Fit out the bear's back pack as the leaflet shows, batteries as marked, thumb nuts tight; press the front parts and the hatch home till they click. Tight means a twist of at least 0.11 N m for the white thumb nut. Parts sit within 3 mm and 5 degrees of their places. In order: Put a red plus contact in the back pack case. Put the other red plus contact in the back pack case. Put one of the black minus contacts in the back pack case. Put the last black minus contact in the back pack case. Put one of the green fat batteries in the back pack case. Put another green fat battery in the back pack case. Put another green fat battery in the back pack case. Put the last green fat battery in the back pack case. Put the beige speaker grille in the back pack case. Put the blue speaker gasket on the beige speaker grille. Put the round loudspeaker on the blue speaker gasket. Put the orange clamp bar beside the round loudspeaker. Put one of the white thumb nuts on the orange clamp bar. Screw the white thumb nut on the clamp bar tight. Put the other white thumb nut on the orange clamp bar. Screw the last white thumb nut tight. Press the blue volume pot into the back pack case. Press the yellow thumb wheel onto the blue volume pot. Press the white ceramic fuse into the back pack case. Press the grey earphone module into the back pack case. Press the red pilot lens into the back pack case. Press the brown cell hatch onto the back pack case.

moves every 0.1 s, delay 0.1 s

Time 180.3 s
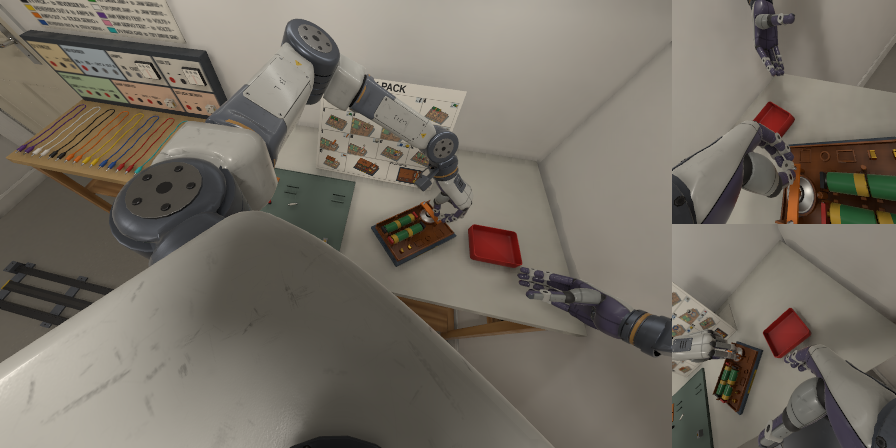C560 R604618284417541538555560557096t515488623i521606624m504606625r487607622l472604602e618574170 L576635337499600500417499556009t515466624i524442625m506442625r490457556l478458550e486550363 E547560

L499506500
L500505500
L500503500
hold
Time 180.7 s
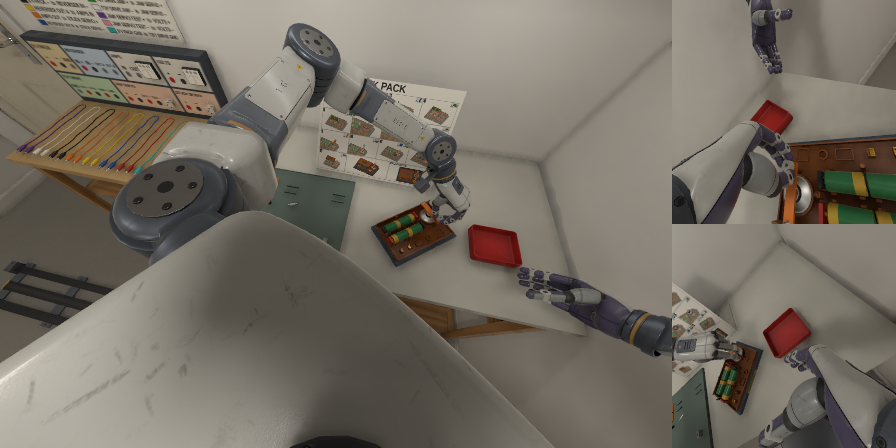C560 R604618284417541538555560557096t515488623i521606624m504606625r487607622l472604602e618574170 L576637337499600500417499556009t515466624i524442625m506442625r490457556l478458550e487551363 E547560

hold
L500500500500505499500t501485495i499508497m500507497
L499500499500512499500t502483494
L499500499500522499500i498509497
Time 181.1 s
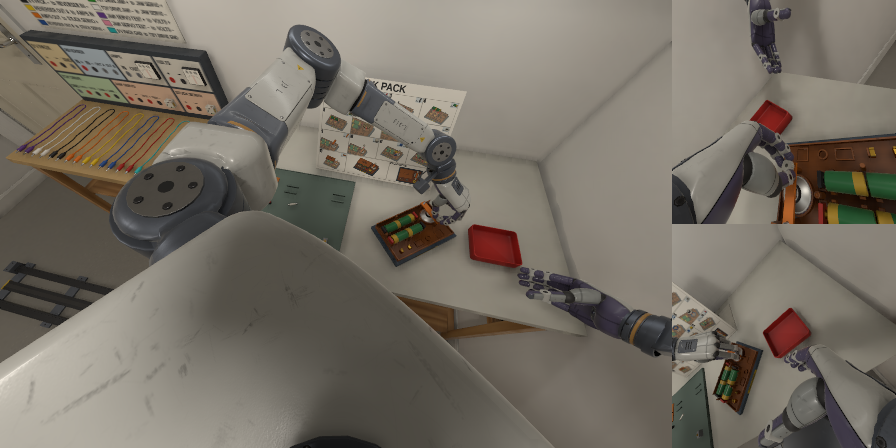C560 R604618284417541538555560557096t515488623i521606624m504606625r487607622l472604602e617574170 L576638337499600500418500558009t515466624i524442625m506443625r490457556l478458550e487552363 E547560

L499500499500531500500
L500501499500539500500m500508496
L500501499500543500500
L500500499500546500500
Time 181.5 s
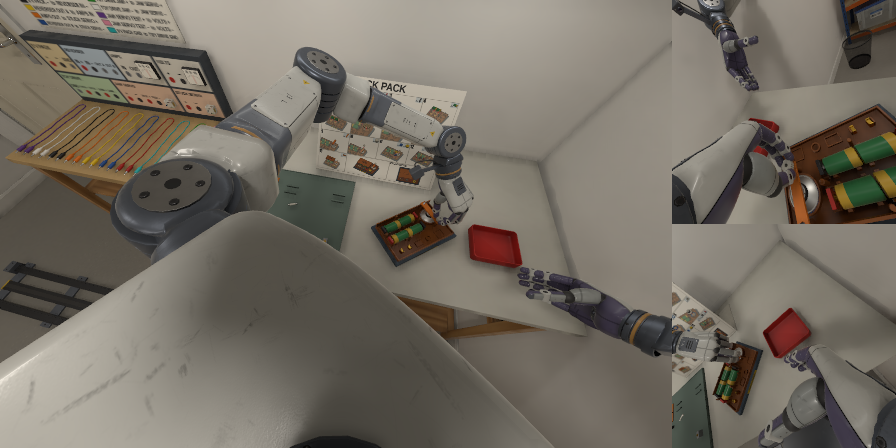C560 R604618284417541538555561557096t515488623i521606624m504606625r487607622l472604602e618574170 L576638337500600500448500585008t515466624i524442625m506442625r490457556l478458550e491559360 E547560

L499500500500549501500
L500500500500550501500
L500500500501551501500
L499500500501552500500
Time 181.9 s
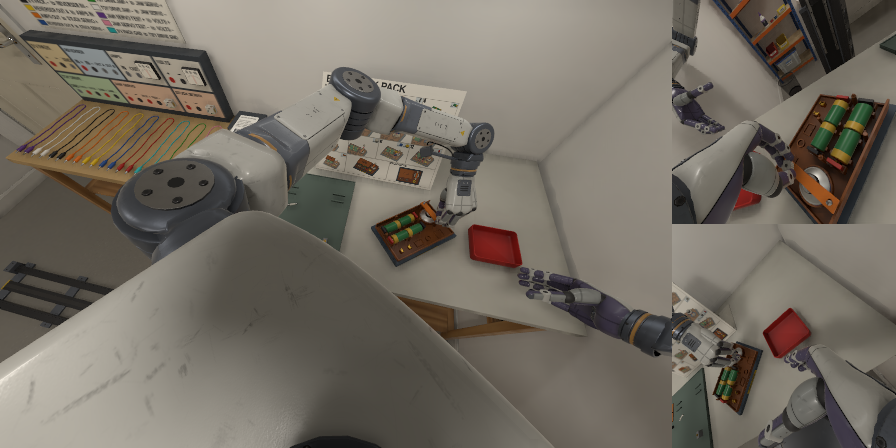C560 R604619284417541538555561557096t515488623i521606624m504606625r487607622l472604602e617574170 L576638337500600499512501599008t516466624i523442625m506443625r490457556l478458550e508563352 E547560

L499500500501553500500
L500500500501554501500
L500500500501554501500
L500500500501553500500e520488483
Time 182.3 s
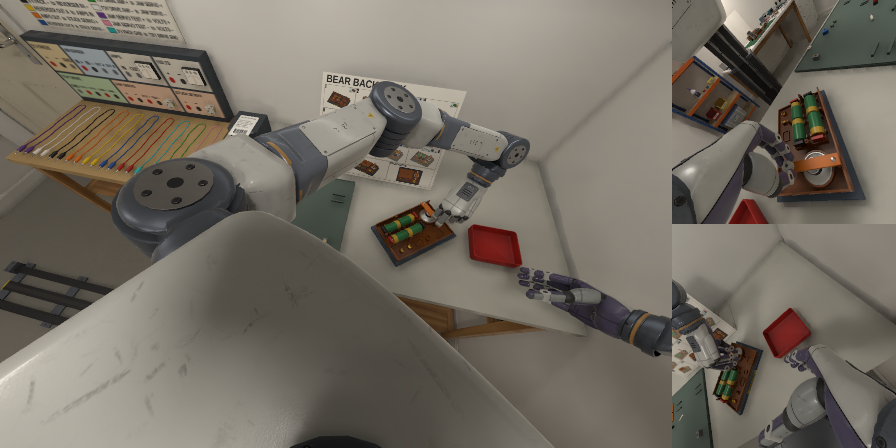C560 R604619284417541538555561557096t515488623i521606624m504606625r487607622l472604602e617574170 L576638337501600499576500565008t516466624i523443625m506443624r490457556l478458550e523562340 E547560

L500500501501552500500t499483494m500506497
L500500501501553500500
L501500500501553500500
L501500500501551500500
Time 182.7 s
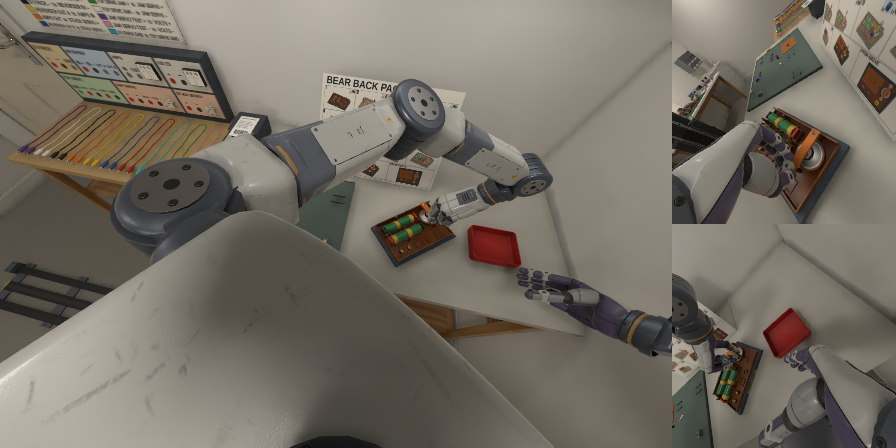C560 R604619285417541538555560557096t515488623i521606624m504606625r487607622l472604602e617575170 L576639337500600499600500495009t516466624i523442625m506443624r490457556l478458550e529558336 E547560

L501500500500548500500
L500500500500544500500
L500500500500537500500
L500500500500523500500e494495507
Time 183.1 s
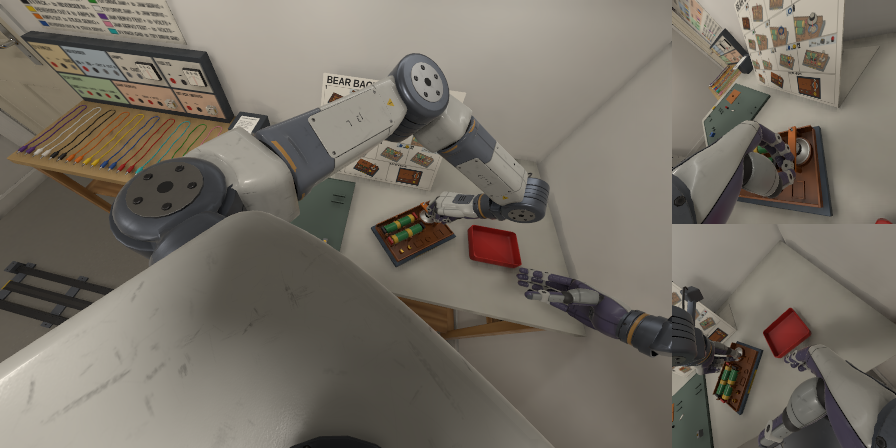C560 R604619284417541538555560557096t515488623i521606624m504606625r487607622l472604602e618575170 L577639337500600500574500433009t515466624i523442625m506442625r490457556l478458550e527550339 E547560

hold
L500500500500501500500
hold
hold
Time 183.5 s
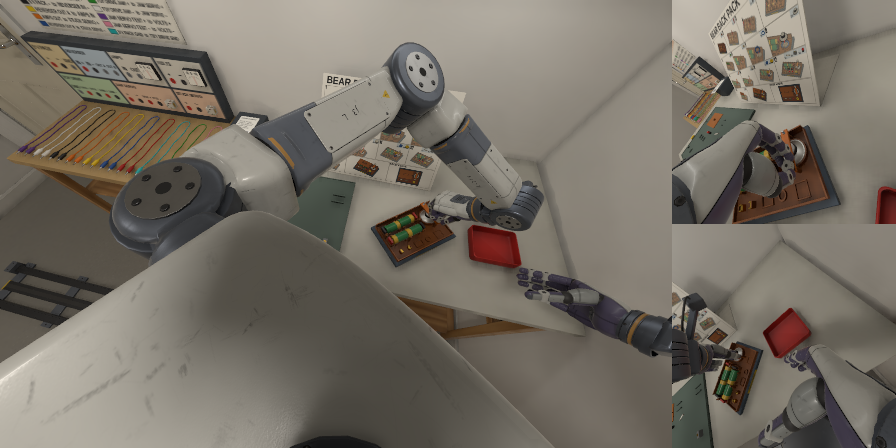C560 R604619284417541538555560557096t515488623i521606624m504606625r487607622l472604602e617575170 L577639337500600500558500419009t515466624i523442625m506442625r490457556l478458550e525549341 E547560

L501498500500498500500t500492498i499504499m500504499
L501496500500496500500t500501500i500501500m500501500
L501497500500492500500t500502500i500498500m500498500
L501498500500487500500t500504499i500496499m500496499
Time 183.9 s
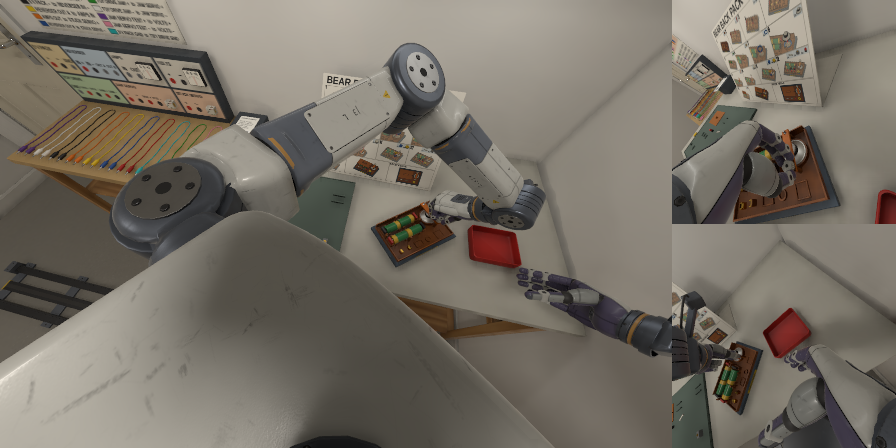C560 R604619284417541538555561557096t515488623i521606624m504606625r487607622l472604602e617575170 L577638337500600500562500421011t515468625i524441626m506441626r490457556l478458550e526549340 E547560

L500499500500472500500t500505499i500493499m500494499r500501502l500501501
L500500500500457500500t500504500i500493500m500493500r500503503l501502505
L499501500500449500500i500496501m500496501r500502506l500502504
L499501500500448500500r500501504l501501505
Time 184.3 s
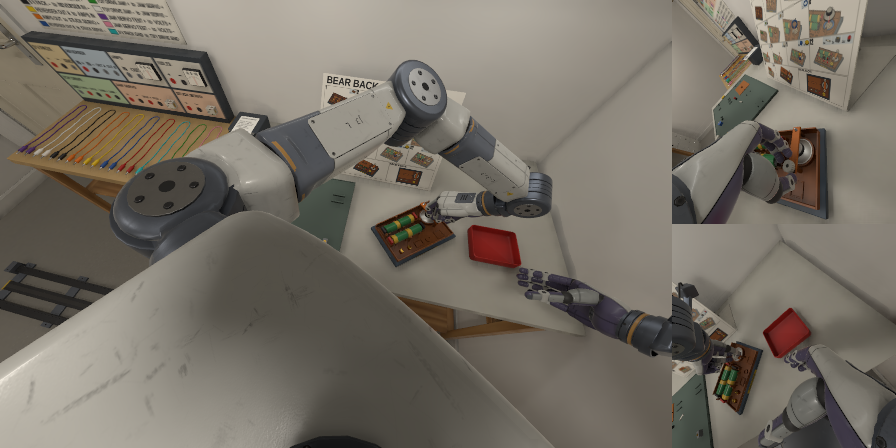C560 R604619285417541538555560557096t515488623i521606624m504606625r487607622l472604602e617575170 L577638337500600500590500457024t515472624i524434625m506434625r490460559l478460554e528553338 E547560

L499500501500450500500l501501504
L499500500500453500500r500500502l501501504
L499500500500453500500r500500502l500500502
L499500500500451500500r500500502l500500501
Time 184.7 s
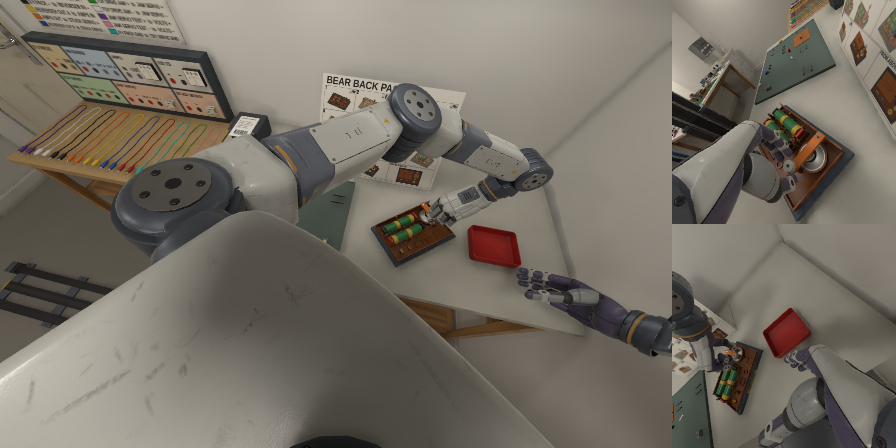C560 R604619284417541538555560557096t515488623i521606624m504606625r487607622l472604602e617575170 L576638337500600500597500526024t515473624i524434626m506433626r490460563l479461559e528561336 E547560

L499500501500450500500r500500502l500500501
L499500500500449499500r500500502
L500500500500449499500
L500500500500450499500
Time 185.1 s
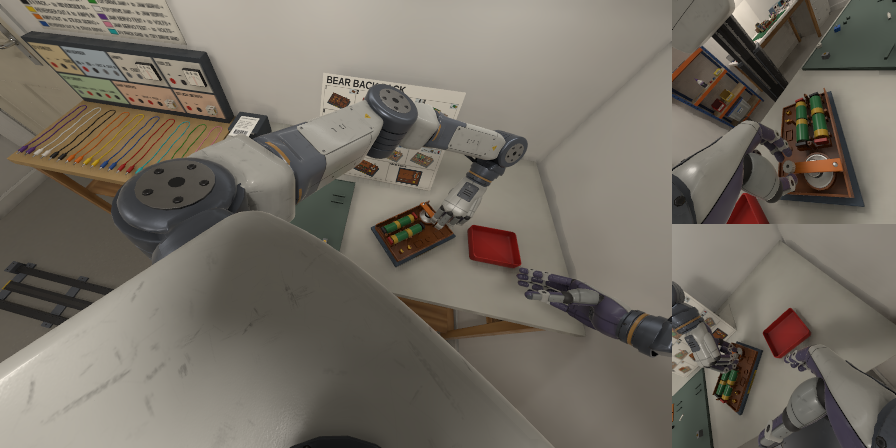C560 R604619284417541538555560557096t515488623i521606624m504606625r487607622l472604602e617575170 L576638337500600501556500583024t515473624i524434626m506433626r490460565l479461560e521564343 E547560

L500500500499451500500e458498528
L499500499499451499500
L499500499500453499500
L499500499500455499500
